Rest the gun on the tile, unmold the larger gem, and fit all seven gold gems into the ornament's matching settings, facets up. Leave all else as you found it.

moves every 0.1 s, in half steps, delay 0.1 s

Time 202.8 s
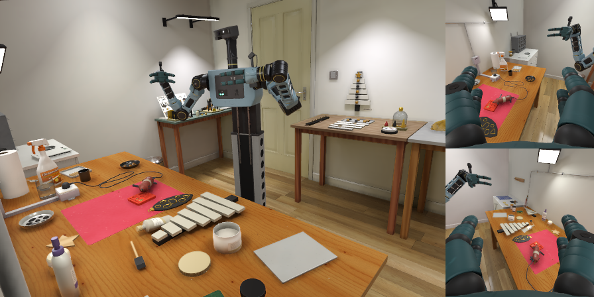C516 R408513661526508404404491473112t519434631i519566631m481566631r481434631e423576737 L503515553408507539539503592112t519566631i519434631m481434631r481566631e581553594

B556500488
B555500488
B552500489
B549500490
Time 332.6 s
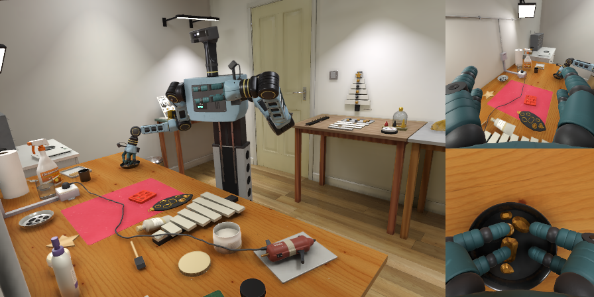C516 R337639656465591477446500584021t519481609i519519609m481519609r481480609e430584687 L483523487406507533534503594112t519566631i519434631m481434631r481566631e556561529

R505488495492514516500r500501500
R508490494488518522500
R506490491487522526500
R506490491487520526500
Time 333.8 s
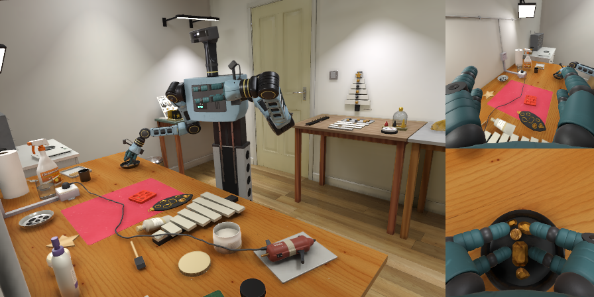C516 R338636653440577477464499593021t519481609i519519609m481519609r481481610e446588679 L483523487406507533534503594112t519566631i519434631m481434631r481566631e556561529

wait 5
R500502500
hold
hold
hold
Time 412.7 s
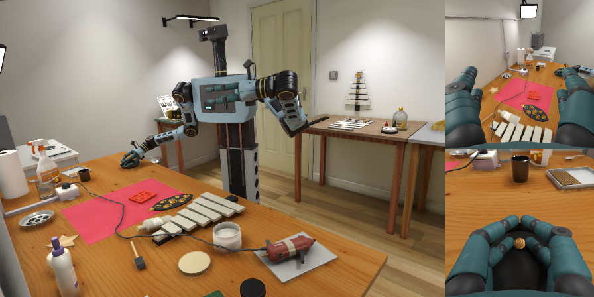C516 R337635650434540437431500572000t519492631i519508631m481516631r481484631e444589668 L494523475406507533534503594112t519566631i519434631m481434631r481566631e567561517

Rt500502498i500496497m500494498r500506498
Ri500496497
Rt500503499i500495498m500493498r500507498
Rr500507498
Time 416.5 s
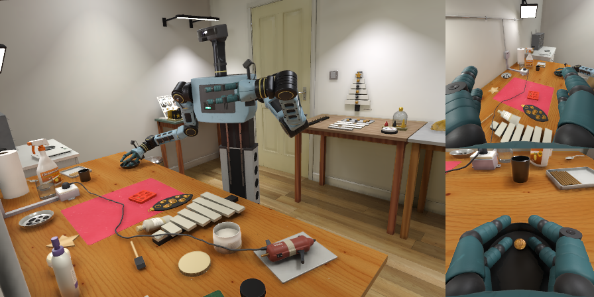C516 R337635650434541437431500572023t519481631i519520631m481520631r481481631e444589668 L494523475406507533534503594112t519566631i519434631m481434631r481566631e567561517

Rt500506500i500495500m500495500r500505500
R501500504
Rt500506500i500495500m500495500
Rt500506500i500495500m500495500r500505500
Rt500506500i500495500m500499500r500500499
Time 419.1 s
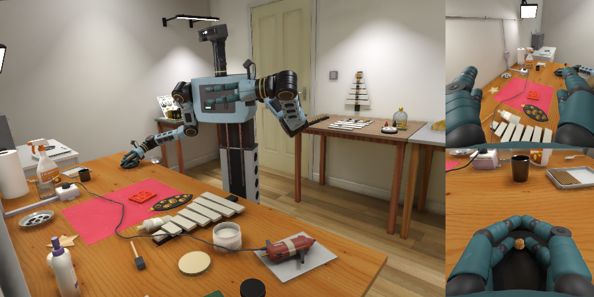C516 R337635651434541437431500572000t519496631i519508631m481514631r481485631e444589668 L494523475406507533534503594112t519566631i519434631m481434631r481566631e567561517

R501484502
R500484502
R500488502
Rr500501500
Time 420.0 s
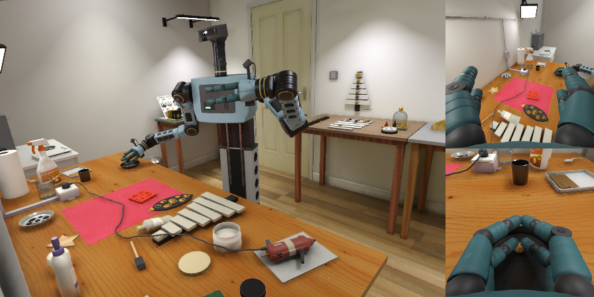C516 R338632651434541437431500572000t519495631i519508631m481509629r481490629e445589669 L494523475406507533534503594112t519566631i519434631m481434631r481566631e567561517

Rt500496500i500502499m500502501r500498501
Rt500490500i500507500m500505501r500496501
Rt500489501i500508501m500506502r500495502
Rt500492500
Rt500497500
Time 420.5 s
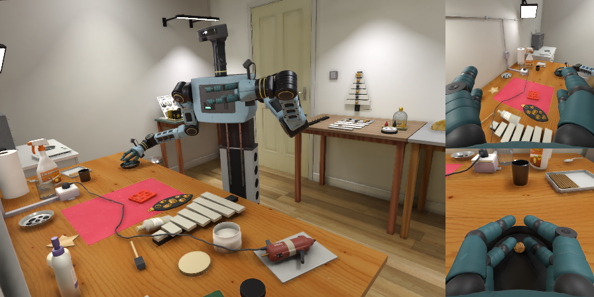C516 R338632651434541437431500572013t519485631i519514631m481513631r481487631e445589669 L494523475406507533534503594112t519566631i519434631m481434631r481566631e567561517

R499500504i500501500m500501500
R498502508498502500500
R498504508
hold
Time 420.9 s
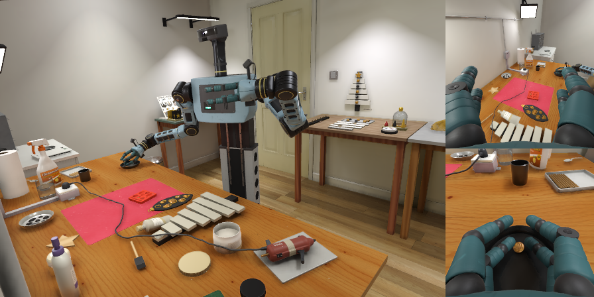C516 R337632651434541437431500573016t519484631i519516631m481515631r481485631e445589669 L494523475406507533534503594112t519566631i519434631m481434631r481566631e567561517

R501502504t500501500i500499500
hold
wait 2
R501502502
R500506502
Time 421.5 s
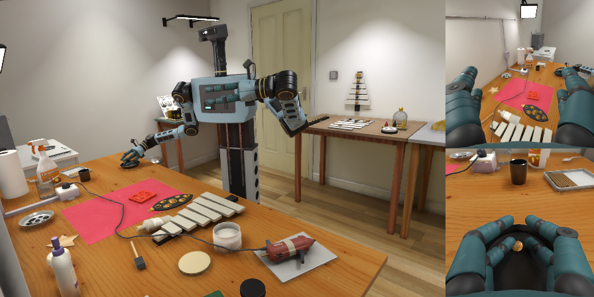C516 R337633652433540437432501573014t519485631i519515631m481515631r481485631e445589669 L494523475406507533534503594112t519566631i519434631m481434631r481566631e567561517

R500508502
R500508502
R501508502
R501508502
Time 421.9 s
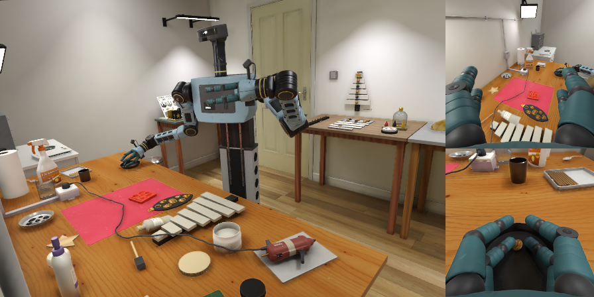C516 R337634652433540437432501573014t519485631i519515631m481515631r481485631e444589668 L494523475406507533534503594112t519566631i519434631m481434631r481566631e567561517

hold
hold
hold
hold
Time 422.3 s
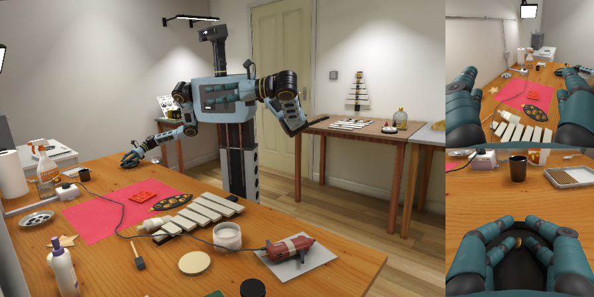C516 R337635652433540437432501573014t519485631i519515631m481515631r481485631e444589668 L494523475406507533534503594112t519566631i519434631m481434631r481566631e567561517

R502498499513500507500t500505500i500495500m500495500r500506500
R505498497524500512500
R506498500522500512500t500505500i500495500m500495500r500506500
R504498501t500505500i500495500m500499500r500501500
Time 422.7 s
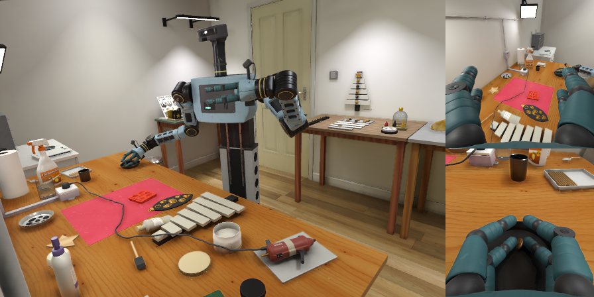C516 R337635651432542440432492573006t519489631i519511631m481512631r481489632e445589668 L494523475406507533534503594112t519566631i519434631m481434631r481566631e567561517

R501500502505500503500t500505500i500495500m500500499
Rt500505500i500495500
Rt500502499i500497499m500495499r500506498
Rm500495499
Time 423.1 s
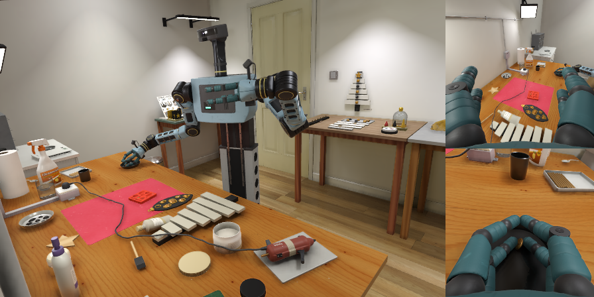C516 R337635651431543442432488572000t519494632i519507632m481512631r481489632e447589668 L494523475406507533534503594112t519566631i519434631m481434631r481566631e567561517

Rt500502499i500497498m500494499r500507498
Rt500502499
hold
Ri500497499
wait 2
R499496504507502496500
R497494505519504490500e504476534
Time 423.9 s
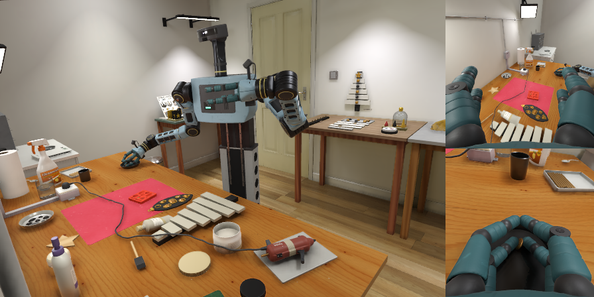C516 R338635651431543442432488572000t519494631i519507631m481511632r481491632e447589668 L494523475406507533534503594112t519566631i519434631m481434631r481566631e567561517

R496492507531504485500
R496494507539506485500
R496494507543508486500
R498496508544510489500
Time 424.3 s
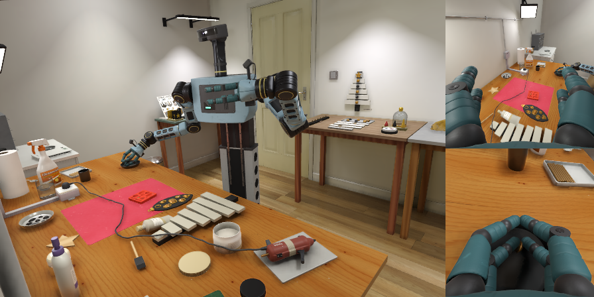C516 R337634652433556451433482572000t519494631i519507631m481509631r481493631e447585674 L494523475406507533534503594112t519566631i519434631m481434631r481566631e567561517

R499496506546510491500
R499500506545512493500
R499500506547514495500
R496500507546516497500
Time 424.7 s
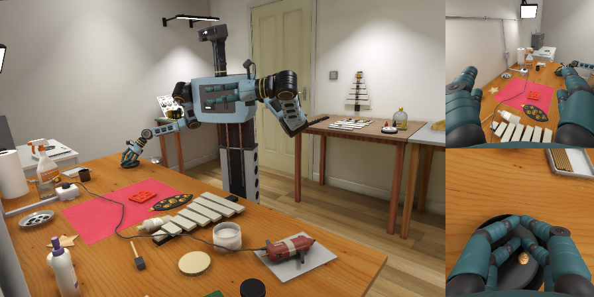C516 R337635654435570471435468569000t519494631i519507631m481508631r481494631e447580679 L494523475406507533534503594112t519566631i519434631m481434631r481566631e567561517

R496502509548516500500
R498502510547518502500
R498504508545518503500
R498504508540518504500
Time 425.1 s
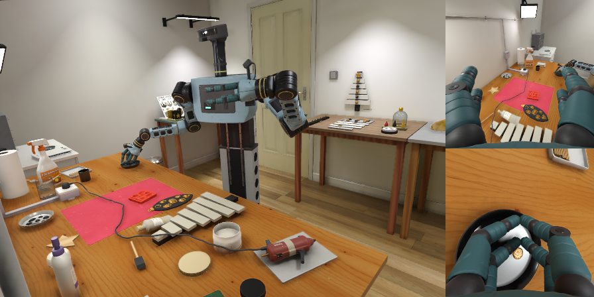C516 R336635655434575496440451563000t519494631i519507631m481508631r481494631e447585673 L494523475406507533534503594112t519566631i519434631m481434631r481566631e567561517

R499504506532514502500
R500502506524510502500
R501500504514506502500
hold
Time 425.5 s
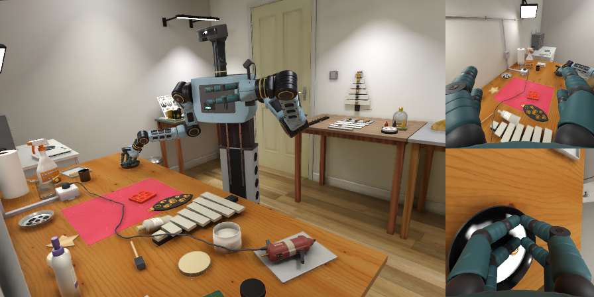C516 R336636657433573517446438557000t519494631i519507631m481508631r481494631e446590667 L494523475406507533534503594112t519566631i519434631m481434631r481566631e567561517

hold
hold
R500500500
hold
R500494502497498497500t500501499i500498499m500499499r500501499
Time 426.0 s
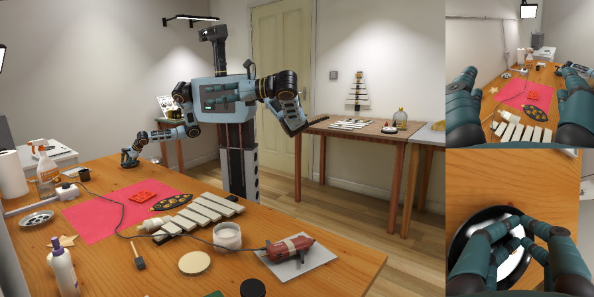C516 R336636657433572520448436556000t519494631i519507631m481508631r481494631e446591665 L494523475406507533534503594112t519566631i519434631m481434631r481566631e567561517

R501484504487496495500t500495500i500504500m500504500r500495500
R502474509475492492500t500489500i500510500m500509500r500489500
R505472512464492489500t500488500i500511500m500510500r500488500
R508474517457490489500
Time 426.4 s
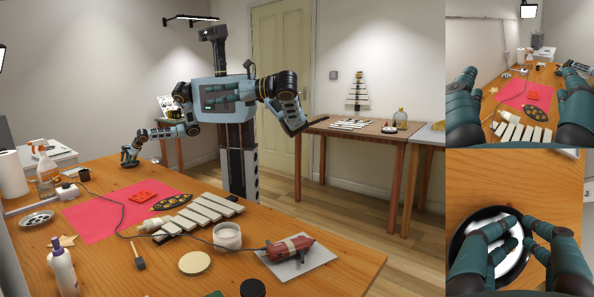C516 R336633657435575512444442560010t519486631i519513631m481513631r481488631e446589668 L494523475406507533534503594112t519566631i519434631m481434631r481566631e567561517

R512480518455490491500m500504500r500495500
R513484520453492492500i500502500
R513488520453492492500
R513488520453492492500
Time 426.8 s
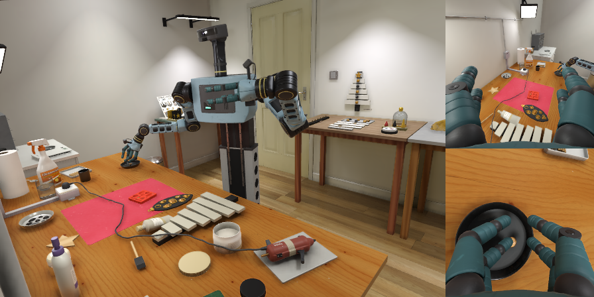C516 R338630659440579489438462569022t519481631i519518631m481519631r481481631e446584675 L494523475406507533534503594112t519566631i519434631m481434631r481566631e567561517

R513488520453492492500
R513488520453492492500
R513490520454494493500
R513490516460494494500
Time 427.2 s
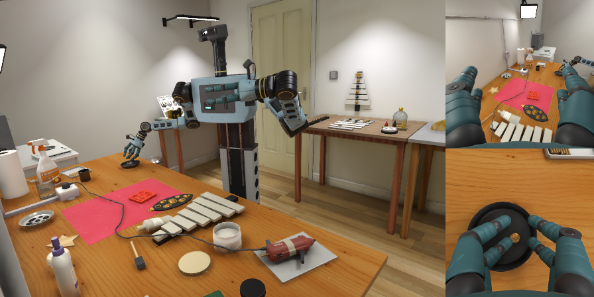C516 R340629662445576465433485573022t519481631i519519631m481519631r481481631e447580679 L494523475406507533534503594112t519566631i519434631m481434631r481566631e567561517

R509492513470496496500
R506494508480496497500
hold
hold
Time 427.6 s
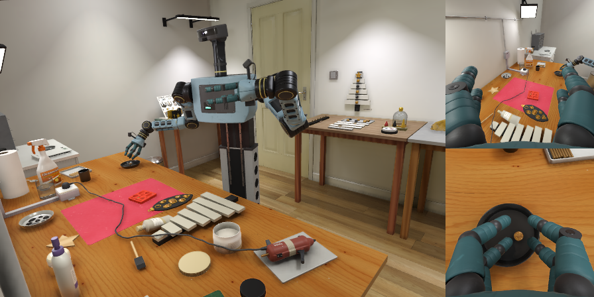C516 R341627663448570452431499573022t519481631i519519631m481519631r481481631e445580679 L494523475406507533534503594112t519566631i519434631m481434631r481566631e567561517

R501500502498500500500
hold
hold
R496504499503510497500t500504500i500496500m500496500r500504500
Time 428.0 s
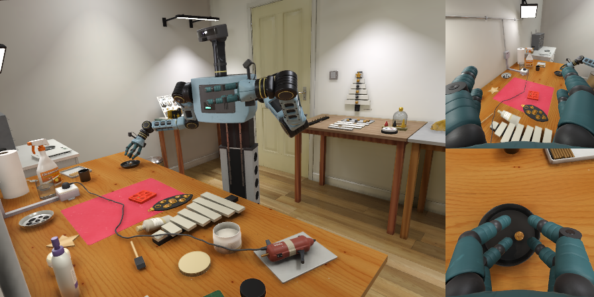C516 R341627664448570451431500572022t519481631i519519631m481519631r481481631e445580679 L494523475406507533534503594112t519566631i519434631m481434631r481566631e567561517

R493510496508520494500
R489518493513532491500t500504500
R488520491515538489500t500501500i500497499m500497500r500502500
R486522490517540490500t500501500i500497499m500497499r500502499
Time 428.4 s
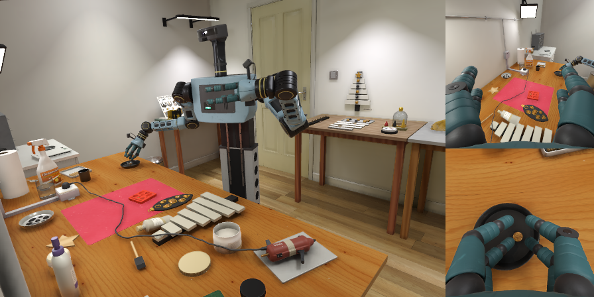C516 R340629663446573458438499578015t519484631i519515631m481515631r481484631e445580679 L494523475406507533534503594112t519566631i519434631m481434631r481566631e567561517

R485520492515538489500t500501500r500502500
R489516495512532493500i500498500
R491510496510524494500t500501500m500499500
Rr500501500
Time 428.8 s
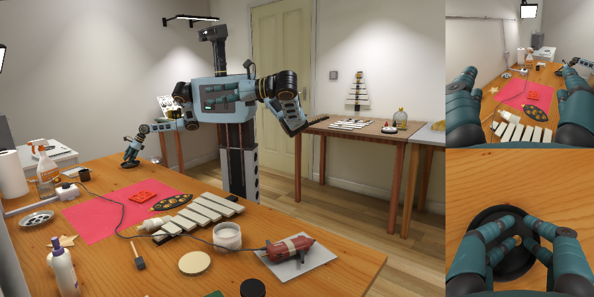C516 R338633662444579477456495590011t519486631i519513630m481513630r481486630e445582677 L494523475406507533534503594112t519566631i519434631m481434631r481566631e567561517

R498502500t500500501i500502501m500502502r500499501
Rm500502501
R501500502500502500500
hold
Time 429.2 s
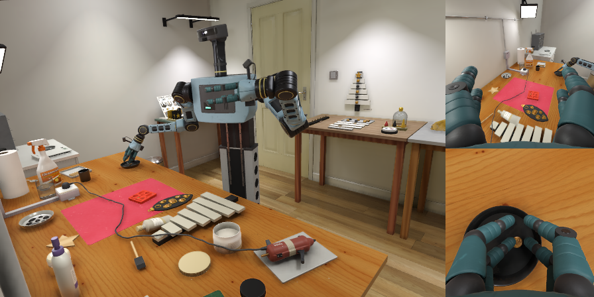C516 R337633662444581482461493592012t519486631i519514631m481514631r481486631e444583676 L494523475406507533534503594112t519566631i519434631m481434631r481566631e567561517

hold
hold
R501502502
R501506502
R501510502
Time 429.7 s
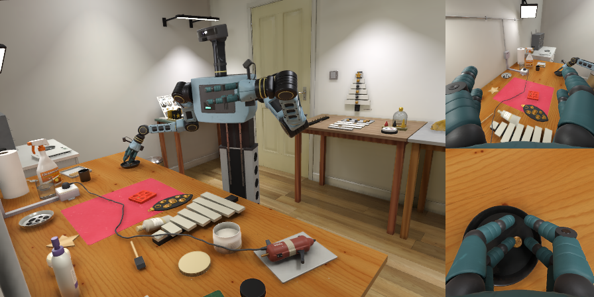C516 R337634662444581483462493592012t519486632i519514631m481514631r481485631e444584676 L494523475406507533534503594112t519566631i519434631m481434631r481566631e567561517

R502510500
hold
hold
hold
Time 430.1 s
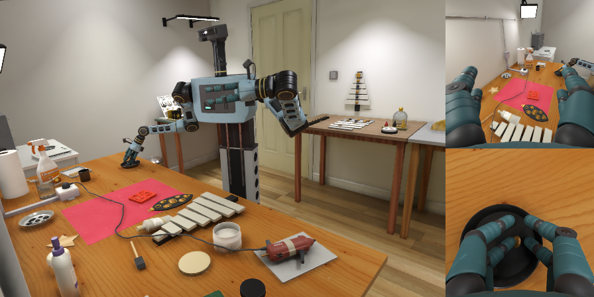C516 R337635662443581483462493592012t519486632i519514631m481514631r481485631e444584675 L494523475406507533534503594112t519566631i519434631m481434631r481566631e567561517

hold
hold
R500500502t500503499i500497499m500498499r500503499
Ri500496499m500497499r500504499
Ri500498499m500498499r500503499
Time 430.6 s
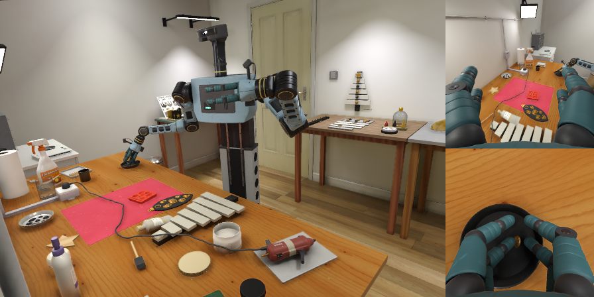C516 R337635662444581483462493592011t519486631i519514631m481514631r481486631e444584675 L494523475406507533534503594112t519566631i519434631m481434631r481566631e567561517

Rt500502499i500498499m500498499r500503499
Rt500501501i500499501m500498501r500501501
Rt500501500i500498500m500499500r500502500
Rt500501500m500499500
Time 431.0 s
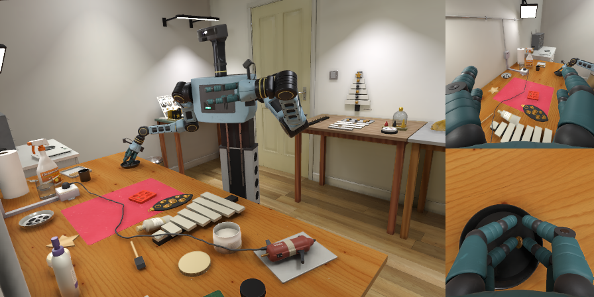C516 R337635662444581483462493592006t519489630i519511630m481512630r481489630e444584675 L494523475406507533534503594112t519566631i519434631m481434631r481566631e567561517

Rt500501500i500500501m500499500r500500501
Rt500500501i500501501r500500501
Rt500499500
Rm500500501r500500499
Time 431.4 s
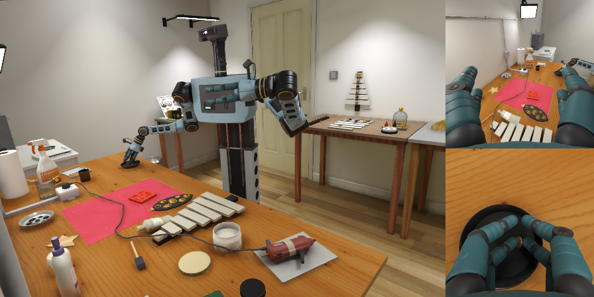C516 R337635662444581483462493592004t519490631i519510631m481511631r481489631e444584675 L494523475406507533534503594112t519566631i519434631m481434631r481566631e567561517

hold
hold
hold
hold
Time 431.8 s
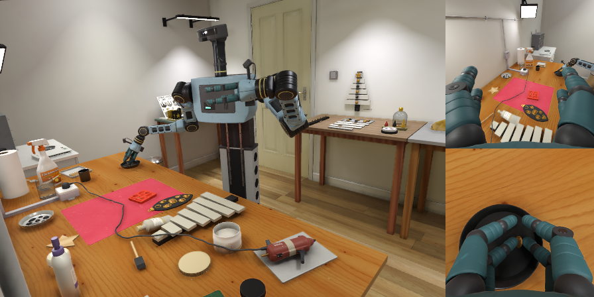C516 R337635662444581483462493592006t519489631i519511631m481511631r481489631e444584675 L494523475406507533534503594112t519566631i519434631m481434631r481566631e567561517

R505500497505500503500
R506500493511500505500
R507500489517500506500
R505498489520500509500
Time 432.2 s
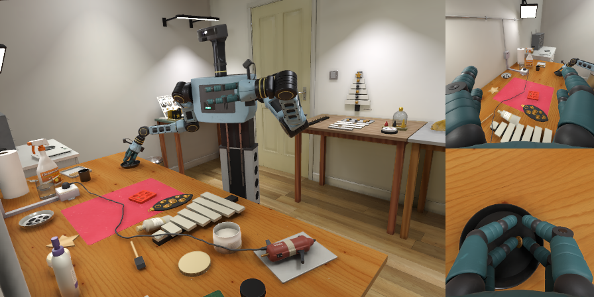C516 R338635661443580485462491592006t519489631i519511631m481511632r481489631e445584675 L494523475406507533534503594112t519566631i519434631m481434631r481566631e567561517

R505498489524500510500r500500501
R505498487528500511500
R507498489530500512500
R507500489528500511500
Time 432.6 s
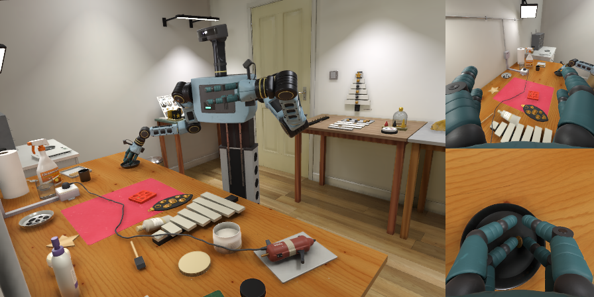C516 R338635659438579495463476590006t519489631i519511631m481511632r481490631e448586672 L494523475406507533534503594112t519566631i519434631m481434631r481566631e567561517

R504500491522500510500
R504500493516500508500
R501498496511500505500r500499500
hold
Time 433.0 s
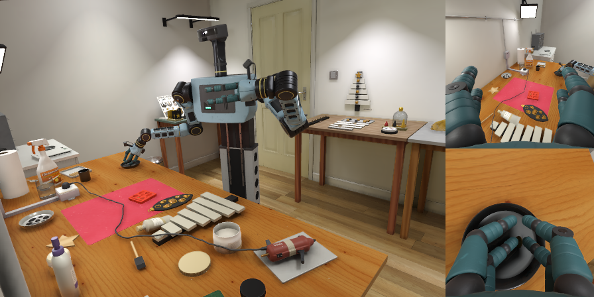C516 R339635658434575506465462585006t519489631i519511631m481511632r481490631e450589668 L494523475406507533534503594112t519566631i519434631m481434631r481566631e567561517

hold
R502500500
hold
hold
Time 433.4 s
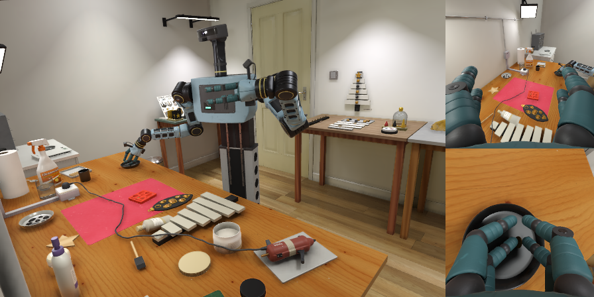C516 R339635657433574508465459584006t519489631i519511631m481511632r481489631e451589667 L494523475406507533534503594112t519566631i519434631m481434631r481566631e567561517

hold
hold
R502498499498500500500
R504496493496500499500
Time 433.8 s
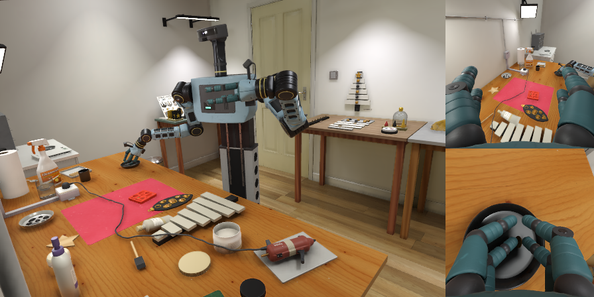C516 R339635657433574508465459584006t519489631i519511631m481511632r481489631e451589667 L494523475406507533534503594112t519566631i519434631m481434631r481566631e567561517

R505494489494500499500
R505492487494500499500
R505492489492500498500
R504494491491500496500
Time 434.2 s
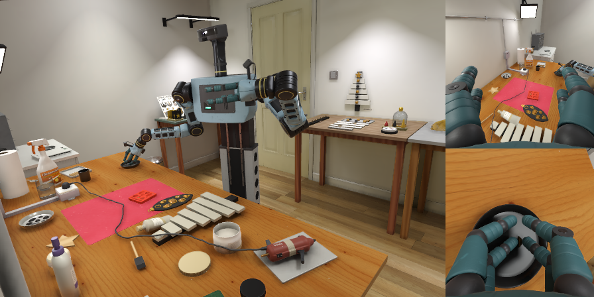C516 R340634656434575506465462585006t519489631i519511631m481511632r481489631e451589667 L494523475406507533534503594112t519566631i519434631m481434631r481566631e567561517

R503496495483500494500
R503498497476500490500
R502500500468500488500
R501498502465500485500
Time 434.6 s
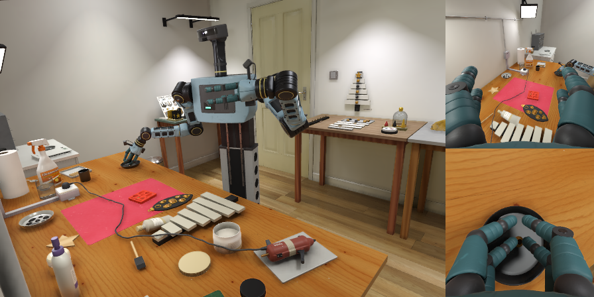C516 R340633654436577500464470588006t519489631i519511631m481511632r481489631e451589668 L494523475406507533534503594112t519566631i519434631m481434631r481566631e567561517

R502492507467500485500
R503482513470500488500
R503472519475500492500e493478529
R504466524479500493500e495476528
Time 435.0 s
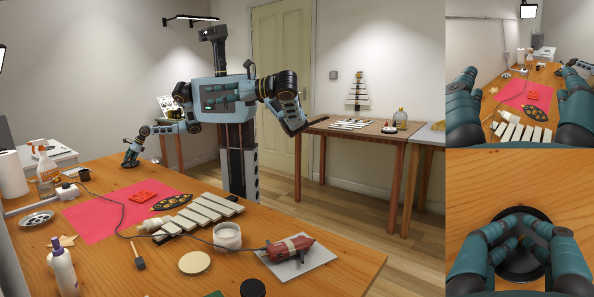C516 R341633654443581485462490592006t519489631i519511631m481511632r481489631e448586672 L494523475406507533534503594112t519566631i519434631m481434631r481566631e567561517

R503472519
hold
hold
hold
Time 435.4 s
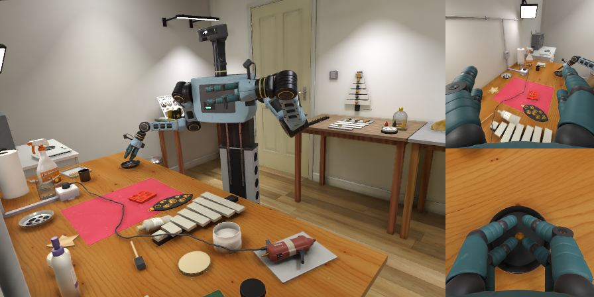C516 R341628657445581478462500593006t519489631i519511631m481511632r481489631e448583675 L494523475406507533534503594112t519566631i519434631m481434631r481566631e567561517

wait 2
Rt500498502i500503501m500502501r500498501
Rt500487504i500515504m500515504r500485504
Rt500472505i500534504m500535504r500466504
Rt500456500i500544501m500544501r500456501
